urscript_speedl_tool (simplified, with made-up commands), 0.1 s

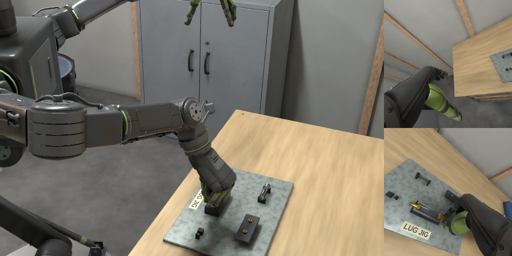R 53 678 829, -16 98 8, 87 18 -46, 0, tips 15 36 124, 16 56 126, 7 45 63, -10 43 56, -22 41 51. L 51 393 1236, 0 100 0, -100 0 3, 96, tips 15 12 123, 21 -106 124, 4 -106 125, -13 -107 122, -28 -104 102. Camera 737, 0 51 86, 100 -1 0

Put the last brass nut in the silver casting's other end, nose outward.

right: speedl(in_tool([0.002, 0.004, 0.025, 0.00, 0.00, 0.00]), a=5)
right: rq_move(255)
right: set_thumb([0.000, 0.000, 0.000])
right: set_index([0.000, 0.000, 0.000])
right: set_middle([0.000, 0.000, 0.000])
right: set_ring([0.000, 0.000, 0.000])
right: set_little([0.000, 0.000, 0.000])
left: speedl(in_tool([0.000, 0.000, 0.000, 0.00, 0.00, 0.00]), a=5)
left: rq_move(0)
left: set_thumb([0.000, 0.000, 0.000])
left: set_index([0.000, 0.000, 0.000])
left: set_middle([0.000, 0.000, 0.000])
left: set_ring([0.000, 0.000, 0.000])
left: set_little([0.000, 0.000, 0.000])
